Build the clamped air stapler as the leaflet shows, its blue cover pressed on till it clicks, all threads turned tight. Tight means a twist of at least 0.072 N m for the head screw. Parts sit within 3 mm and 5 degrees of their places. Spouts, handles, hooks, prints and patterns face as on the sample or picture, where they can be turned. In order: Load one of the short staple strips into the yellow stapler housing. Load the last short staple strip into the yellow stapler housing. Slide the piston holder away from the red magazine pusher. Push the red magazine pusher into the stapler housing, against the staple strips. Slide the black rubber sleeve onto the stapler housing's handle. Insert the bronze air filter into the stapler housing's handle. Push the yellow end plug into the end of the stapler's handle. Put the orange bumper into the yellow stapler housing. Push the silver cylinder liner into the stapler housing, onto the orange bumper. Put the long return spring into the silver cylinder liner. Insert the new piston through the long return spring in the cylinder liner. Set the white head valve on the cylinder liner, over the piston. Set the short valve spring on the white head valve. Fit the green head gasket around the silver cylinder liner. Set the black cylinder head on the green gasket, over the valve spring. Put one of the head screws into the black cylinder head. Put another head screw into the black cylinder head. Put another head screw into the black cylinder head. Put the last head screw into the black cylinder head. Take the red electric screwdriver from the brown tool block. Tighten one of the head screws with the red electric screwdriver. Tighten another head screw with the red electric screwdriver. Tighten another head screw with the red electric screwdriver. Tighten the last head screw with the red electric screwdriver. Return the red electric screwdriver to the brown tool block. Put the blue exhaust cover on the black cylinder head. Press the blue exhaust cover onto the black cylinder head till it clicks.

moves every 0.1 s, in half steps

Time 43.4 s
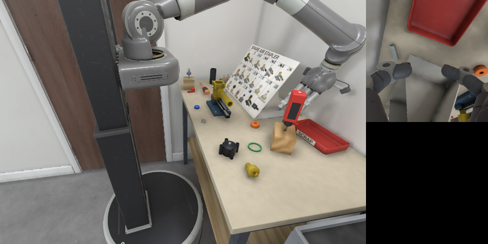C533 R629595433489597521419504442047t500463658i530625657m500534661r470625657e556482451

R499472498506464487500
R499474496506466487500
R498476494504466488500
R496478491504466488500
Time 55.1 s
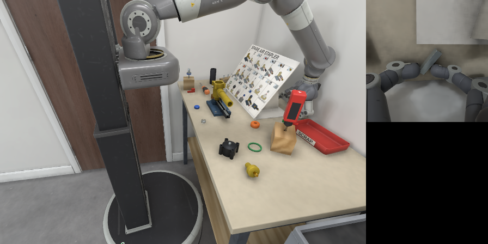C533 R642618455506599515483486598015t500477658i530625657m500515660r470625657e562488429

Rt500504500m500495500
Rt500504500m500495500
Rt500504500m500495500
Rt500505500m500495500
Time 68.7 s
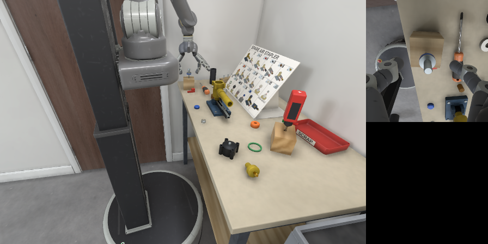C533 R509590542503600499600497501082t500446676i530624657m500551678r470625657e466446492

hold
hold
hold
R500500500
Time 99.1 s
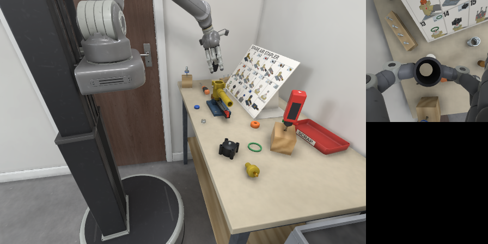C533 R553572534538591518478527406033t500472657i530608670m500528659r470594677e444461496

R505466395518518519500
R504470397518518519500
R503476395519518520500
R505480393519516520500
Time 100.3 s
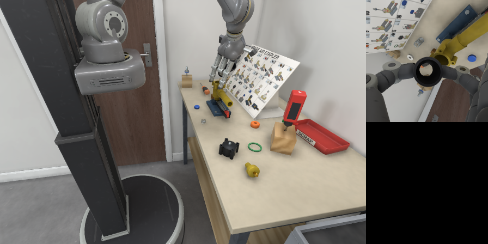C533 R555566465510586550430542442033t500472657i530608670m500528659r470594677e482437456

R505520393520514524500
R505524395520514524500
R505528395519516527500
R504532397519516527500
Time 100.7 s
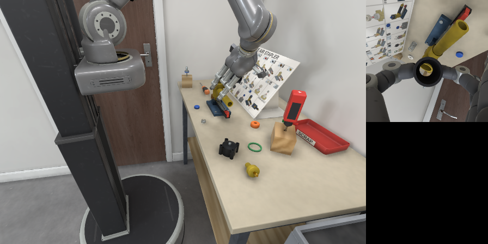C533 R556571442501578562416535458033t500472657i530608670m500528659r470594677e502446443

R504534402519514527500
R502536407520514529500
R501540416520514529500
R501546426517514528500
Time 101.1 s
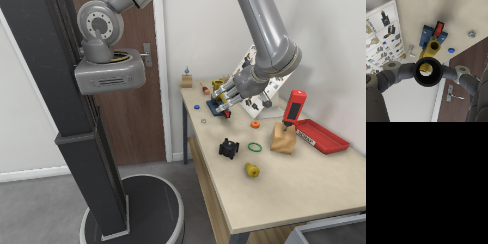C533 R556579421493567573406521472033t500472657i530608670m500528659r470594677e519460424

R500550440517512528500
R499552455517512528500
R498552479514510525500
R496548501509508518500
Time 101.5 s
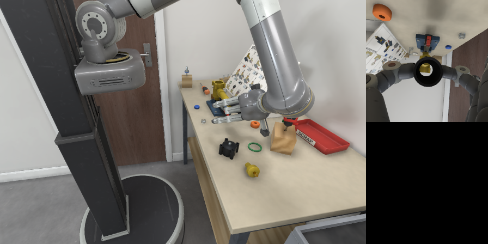C533 R556590412487555582402504482033t500472657i530608670m500528659r470594677e529477409

R496538517504504509500
R495526519
R497512514
hold
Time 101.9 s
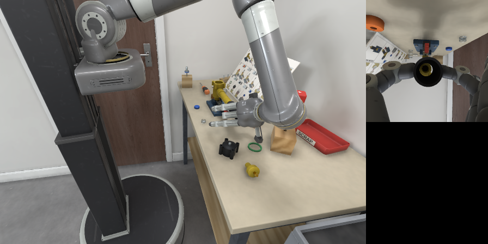C533 R555596415486553583401500483033t500472657i530608670m500528659r470594677e531483410

R500500500
hold
hold
R499498503
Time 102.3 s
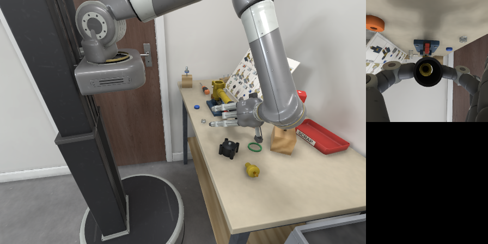C533 R555596415486554583401500483033t500472657i530608670m500528659r470594677e531483410

R499500507
R498500512
R498500512
R499500513
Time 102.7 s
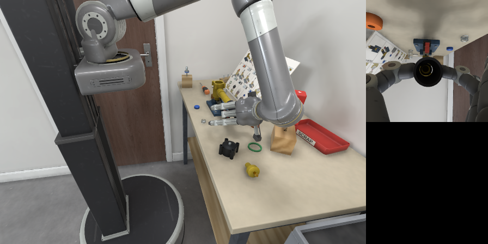C533 R555596417486554583401500483033t500472657i530608670m500528659r470594677e531482411

R497500514e501502519
R498500516e501502519
R497500519
R496500521
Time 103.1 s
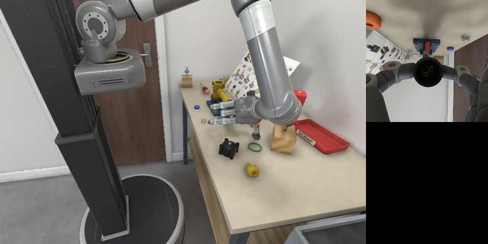C533 R554596419486554583401500484033t500472657i530608670m500528659r470594677e531482414

R496502523
hold
R497500520
R497500519
hold
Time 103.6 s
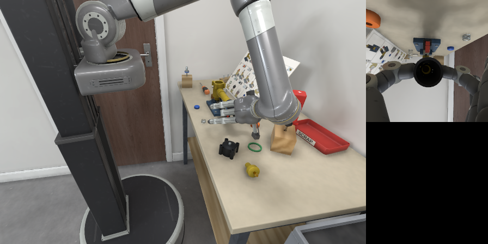C533 R554596420486554583401500484033t500472657i530608670m500528659r470594677e531482415

R496502521
R495502530
R493500537
R493500546
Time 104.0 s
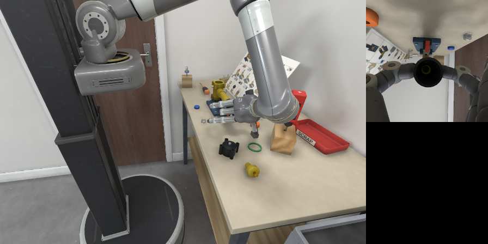C533 R554596422486554583401500484033t500472657i530608670m500528659r470594677e531481416

R492502550
R491502553
R492502550
R492502550
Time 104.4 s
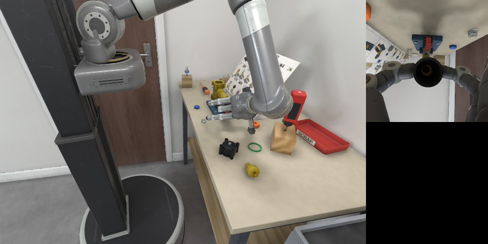C533 R553596428486554583401500484033t500472657i530608670m500528659r470594677e530480420

R490502551
R491502553
R491502553
R492502550
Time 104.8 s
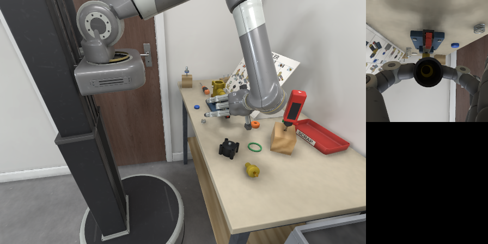C533 R552596435486554583401500484033t500472656i530608670m500528658r470594677e529479425

R492502550
R490502551
R491502553
R491502549
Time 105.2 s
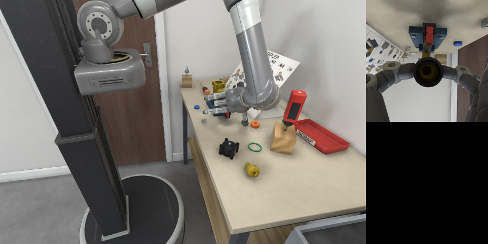C533 R551596441486554583401500484033t500472656i530608670m500528658r470594677e528478429

R493502546
hold
hold
R496502523
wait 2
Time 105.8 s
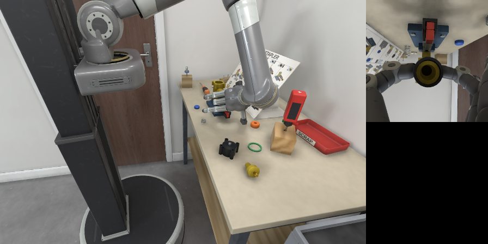C533 R551596443486554583401500484033t500472656i530608670m500528658r470594677e528478431

R495502526
R495502530
R494502533
R495502530
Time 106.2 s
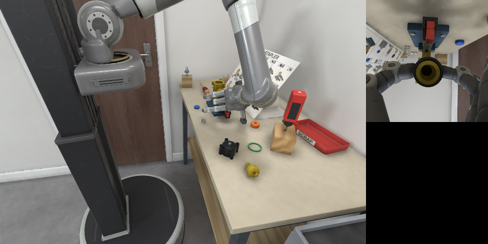C533 R550596444486554583401500484033t500471656i530608670m500528658r470594677e527477432

R495502530
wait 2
R496502521
R497500514
R499500507
